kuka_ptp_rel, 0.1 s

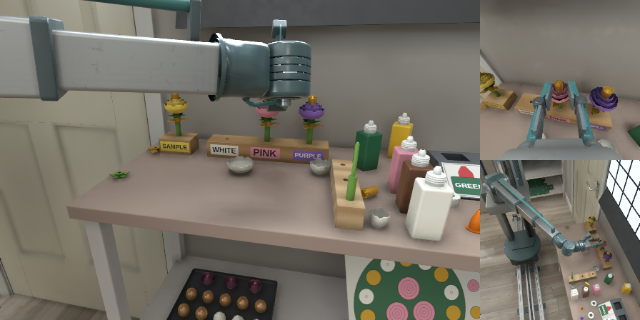R joints -32 84 152 154 75 -70 -90, 647 618 962, -22 93 -28, 97 23 0, 28. Torso joints 615. Base. Camera 737 -37 1077, -22 90 -38, 97 23 -1

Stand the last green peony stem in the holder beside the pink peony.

PTP_REL {A1 0.64, A2 1.37, A3 -0.8, A4 -0.8, A5 -4.62, A6 -0.30, A7 3.13}
